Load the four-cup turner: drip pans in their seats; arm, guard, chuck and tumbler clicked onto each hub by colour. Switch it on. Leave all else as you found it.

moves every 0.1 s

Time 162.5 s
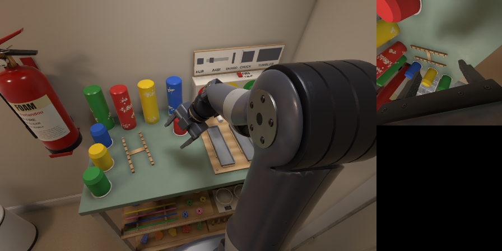C544 R486624359445583509560547435086e528532282 E488544

R444511472482508508500
R444511472482508508500
R444511473482508507500
R445511473481508507500
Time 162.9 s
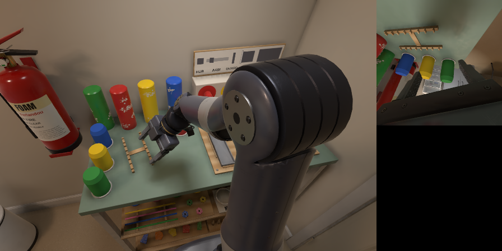C544 R459630345436576493544530416086e523533286 E488544

R445510473481508507500
R447509474482507506500
R452508477484506505500
R460507481486505504500
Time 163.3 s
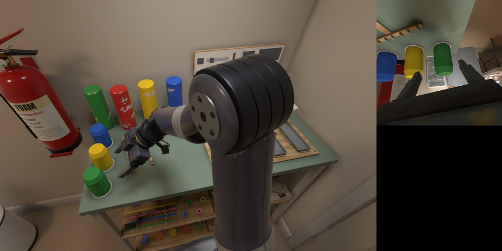C544 R438634334430569481534509406086e514536292 E488544

R469505485489504503500
R477504489492503502500
R486503494495502502500
R493502498
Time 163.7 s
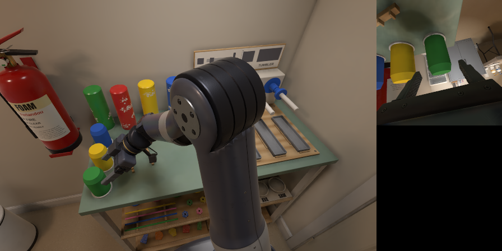C544 R429636330427565477530500405086e508538295 E488544

hold
hold
R501500499
hold
hold
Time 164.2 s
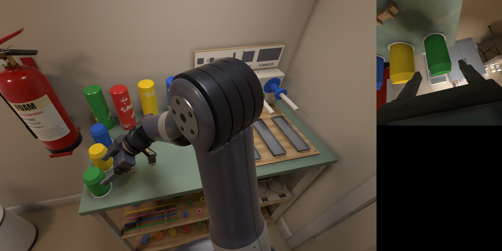C544 R428636330427564477530500405086e508539296 E488544

R501499500
R502499500
hold
R502499500
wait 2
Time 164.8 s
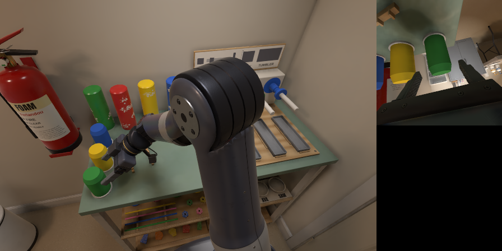C544 R429636330427564477530500405086e508538295 E488544

hold
R498502499
R494506498
R489512496
R485517494499500500500
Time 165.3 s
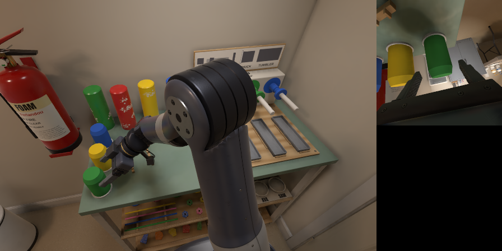C544 R426639329427564477530500405086e505540297 E488544

R483520494
R482521494
R485518495
R488514495500500500500
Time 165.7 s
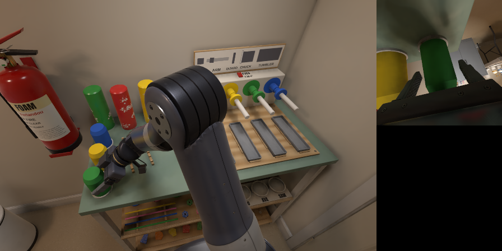C544 R419648327427564476530499405086e498544301 E488544

R493508497
R497503498
hold
R501500500
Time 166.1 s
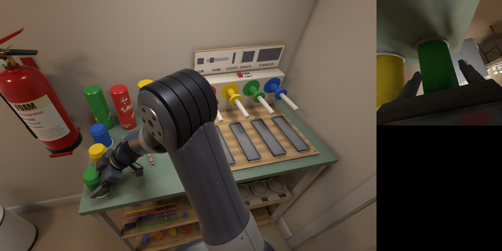C544 R416650326427564476530499405086e496546302 E488544

hold
hold
R501499500500500500460
R501499500500500500460
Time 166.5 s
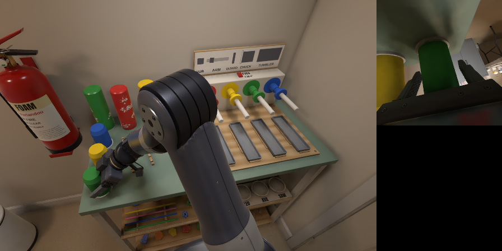C544 R416650326427564476530499405080e495546302 E488544

R501499500500500500460
R501499500500500500460
R501499499500500500460
R501499499500500500490
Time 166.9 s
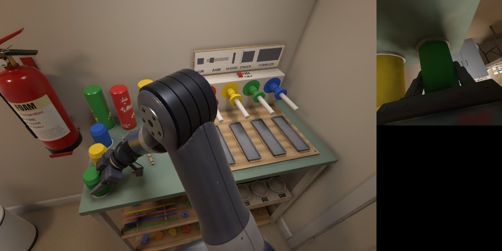C544 R416650326427564476530499405063e495546302 E488544

R502498499500500500490
R504494499501500500490
R508489499502499500500
R519485501506498499500
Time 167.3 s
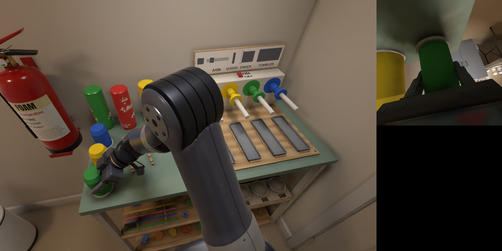C544 R418648326428565477531500405063e497544300 E488544

R532483503510496498500
R546484506515494497500
R556487510517493496500
R562489512519492495500
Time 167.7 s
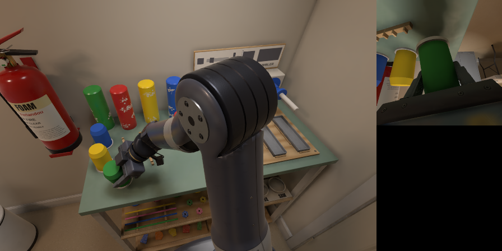C544 R439641330432572487540521411063e510537292 E488544

R563491513519492494500
R563494515519492493500
R563495516518491492500
R564496517518491492500
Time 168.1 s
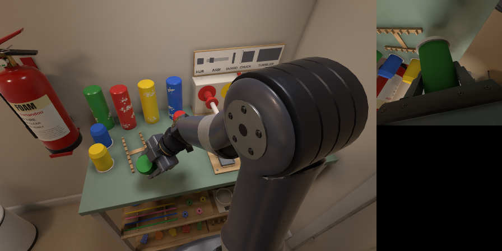C544 R465638336440580500553539425063e523532282 E488544

R564496518518491492500
R563497518517490492500
R562498518517490491500
R562498518517491490500
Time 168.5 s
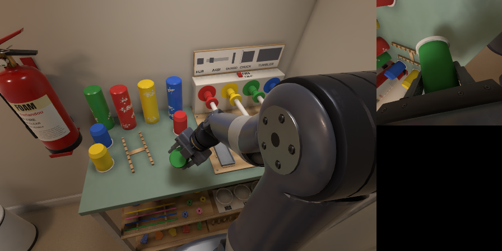C544 R489637343447584512565549442063e529531274 E488544

R561498518516491490500
R560498519515491490500
R560498519515491490500
R559498519514491489500
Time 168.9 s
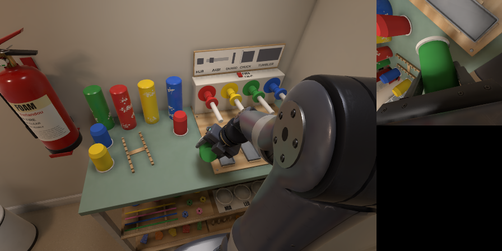C544 R517636352457586527580550467063e531530272 E488544

R560498519514491489500
R559498519513491489500
R559497520513491488500
R558497520513491488500
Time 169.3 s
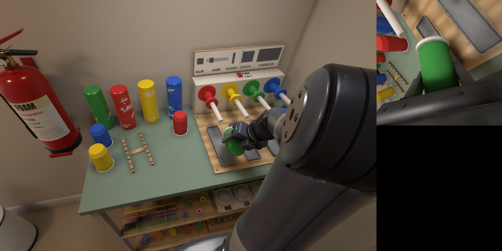C544 R542635360467586539591541488063e535531276 E488544

R558497520513491488500
R558497520513491487500
R560497521513491486500
R559497521512491486500
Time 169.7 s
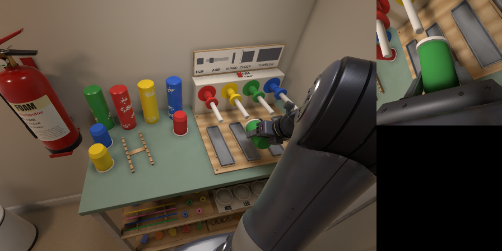C544 R567634369476583551597524507063e542533283 E488544

R556496521511492487500
R550496520510493488500
R541497518509494489500
R532497516507496491500
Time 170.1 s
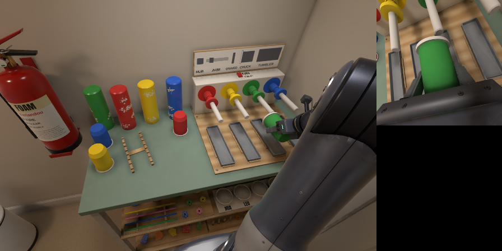C544 R587633377484578560598505519063e551536289 E488544

R522497514505497494500
R511498510503498496500
R504499506
hold
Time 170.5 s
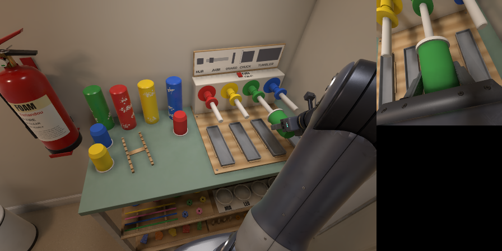C544 R592632381486577563598500522063e554538292 E488544

hold
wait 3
R498500500
hold
hold
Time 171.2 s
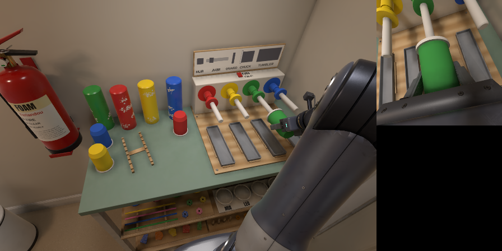C544 R591633381486577563598500522063e554538292 E488544

hold
R499500501
R498501503
R498501505
R498500506
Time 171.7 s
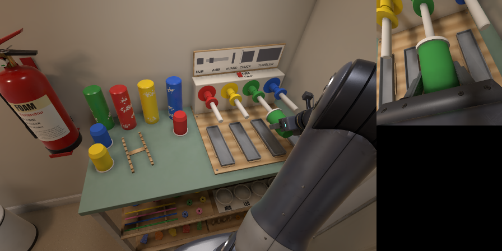C544 R591633382486577563598500522063e555538293 E488544

R498499506
R498499506
R498499507501501500500
R498499509
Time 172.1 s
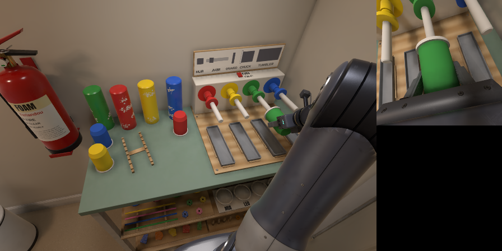C544 R590633385486577563598500521063e555539295 E488544

R497500511500500500500
R496500513
R496499518
R495499522
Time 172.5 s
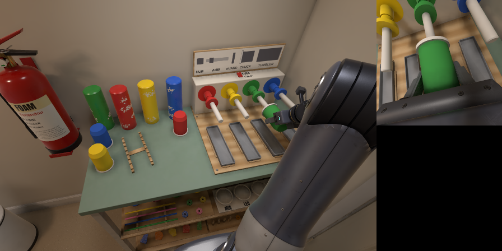C544 R589633391487577563598500521063e555540298 E488544

R494499524
R494499524
R495499522
R496499518
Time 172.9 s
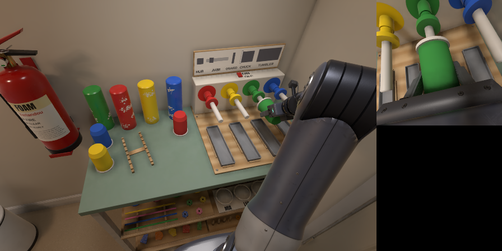C544 R587633400487577563598500521063e556543304 E488544

R496499514
R497499511
R498499507
R499499504
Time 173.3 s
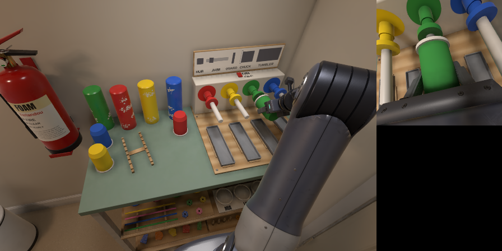C544 R585633406487577562598500521063e556545307 E488544

R498499504
hold
hold
R499499501
R500499498
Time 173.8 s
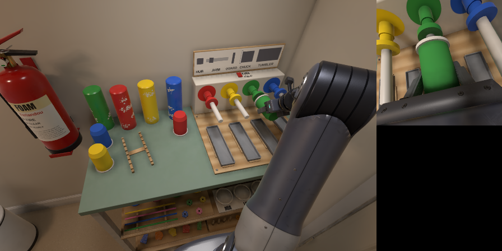C544 R585633406487577562598500521063e556545307 E488544

hold
hold
R499499498501500500523
hold
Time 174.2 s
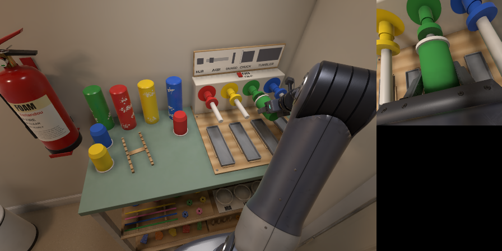C544 R585633406486577562598500521068e556545307 E488544

hold
hold
hold
hold
R500499499
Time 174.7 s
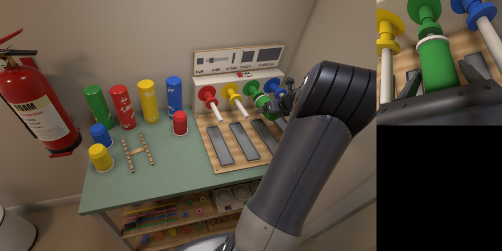C544 R585633406486577563598500521086e556544306 E488544

R501494496
R502488493
R501477490499501502500
R498468488497502503500
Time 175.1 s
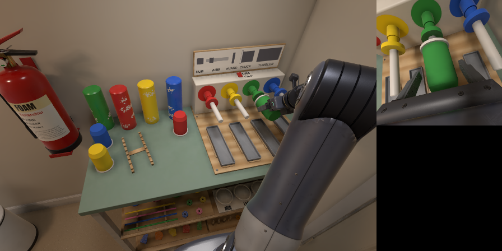C544 R586626403486577562598502520086e554542303 E488544

R488462487493503506500
R475461487490505509500
R461468486488507511500
R451480485486507512500
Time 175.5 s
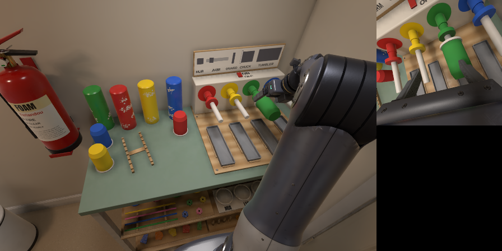C544 R573612397480583551598517511086e548538296 E488544

R444490485485508513500
R441496485484508513500
R439501484484508512500
R439504484484508511500
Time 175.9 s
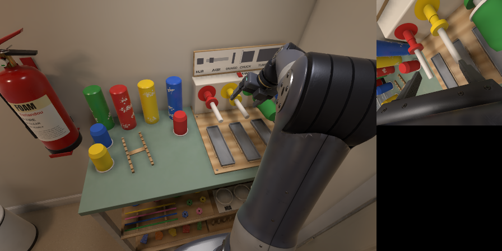C544 R548610390470589534594534492086e541535293 E488544

R439507483484508511500
R439509484484508510500
R438510484484508509500
R438511483484508509500
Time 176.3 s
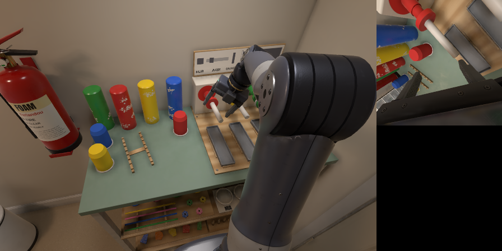C544 R522614383461591516586542472086e535535293 E488544

R439511483484509509500
R439512483484509508500
R439512484484508507500
R438512484483507507500
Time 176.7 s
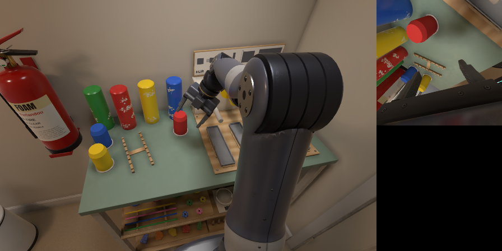C544 R498619377454589502578541453086e529536297 E488544

R439512485483507507500
R439513485483508506500
R439513485483508505500
R439513485483507505500
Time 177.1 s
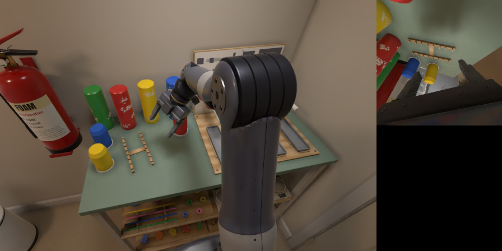C544 R468625369446582483568531433086e521539304 E488544

R439512485483507505500
R440512486483507505500
R439512486483507504500
R441512486483506504500
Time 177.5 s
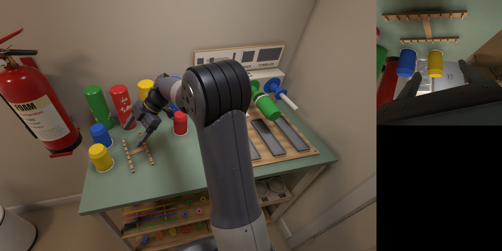C544 R442631362440574469559515421086e510546312 E488544

R449510488485505503500
R457508491488504502500
R467506493491504502500
R476506494493503502500
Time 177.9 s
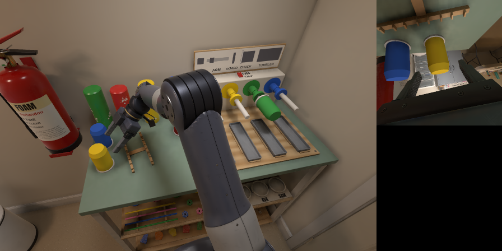C544 R425634358436566460554502416086e501553318 E488544

R486504496
R494502498498500501500
R499500499
hold
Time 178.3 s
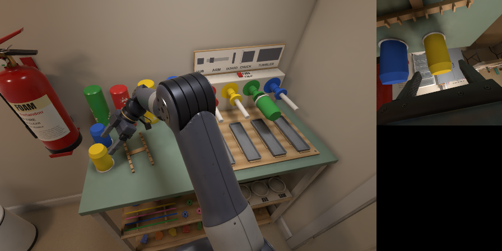C544 R422636358436564458554500416086e498556319 E488544

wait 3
R502498499
R503498499
hold
hold
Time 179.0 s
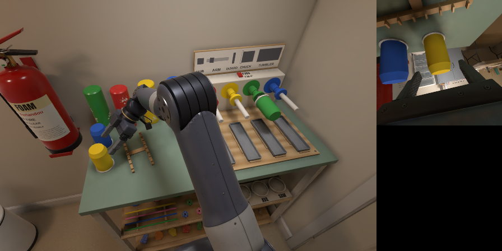C544 R423635358435564458554500416086e499555319 E488544

hold
R498502498
R495506496
R491513493
R487518491
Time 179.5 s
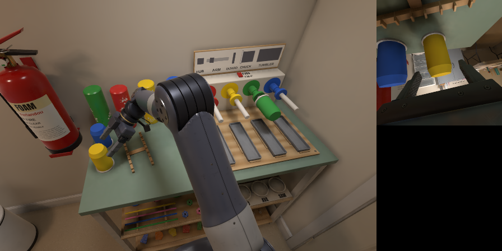C544 R420638356435564459554500416086e497557319 E488544

R484521490
R483522489
R486519490
R490514493
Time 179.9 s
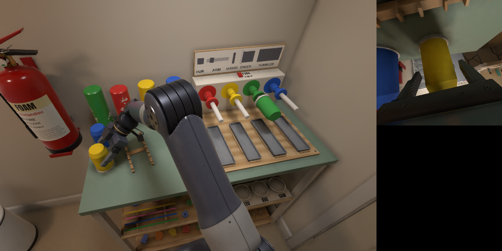C544 R413648352436564458554500416086e492561320 E488544

R495508495
R498503497
hold
hold
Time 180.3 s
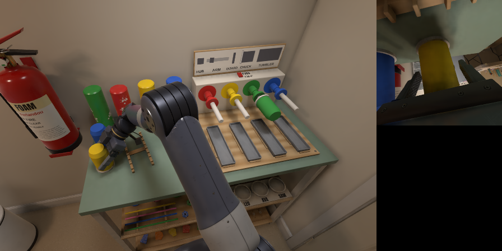C544 R411650351436564458554500416086e490562321 E488544

hold
R501499499500500500460
R501499499500500500460
R501499499500500500460
R501499500500500500460
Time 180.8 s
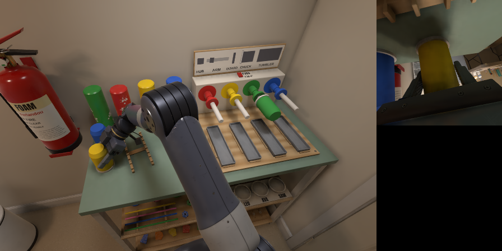C544 R411650351436564458554500416062e490562320 E488544

R501499500500500500460
R501499500500500500460
R501499499500500500490
R501499499500500500490
R502496499501500500490
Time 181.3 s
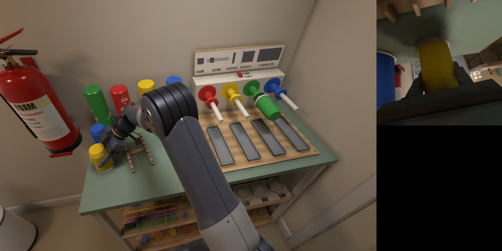C544 R411650351436564458554499416059e490562321 E488544

R504491498
R511484497504499500500
R521478497508498499500
R535475497514496499500
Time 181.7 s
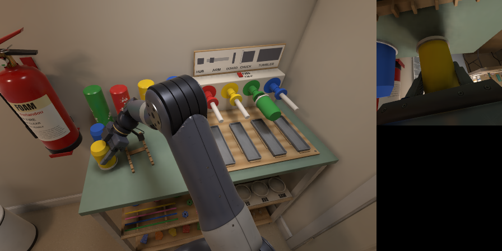C544 R416644350437567462555504417059e494556316 E488544

R548476498519494498500
R557479499521492497500
R561484501522491495500
R563489502522491495500
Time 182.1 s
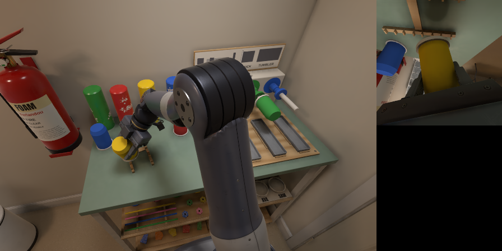C544 R442635350444580480565529430059e508542303 E488544

R564492503522491495500
R565494504521491494500
R566496505520491493500
R565497505520491492500
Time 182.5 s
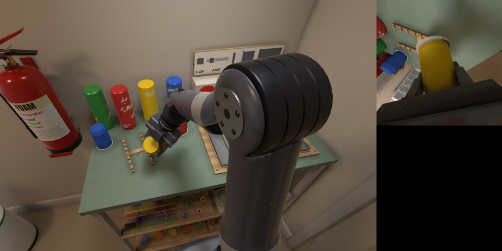C544 R469633352452587499576542451059e521534289 E488544

R566498506520491491500
R564499507519491491500
R565500508518491491500
R563501508517491491500
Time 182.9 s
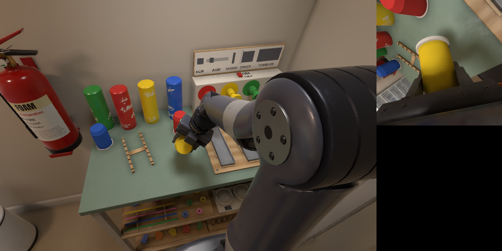C544 R493633355460590516585543471059e528531277 E488544

R561501508517491490500
R559501509516492490500
R557501510515492490500
R555501511514493490500
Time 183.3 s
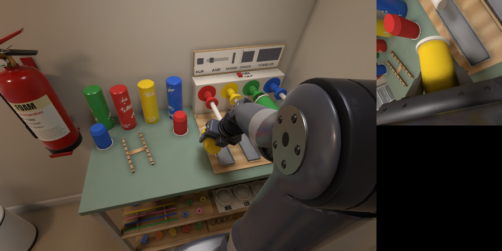C544 R521633359469589535594535495059e531530271 E488544

R553500511513493489500
R551500511513493489500
R549500511512494490500
R547500512512494490500
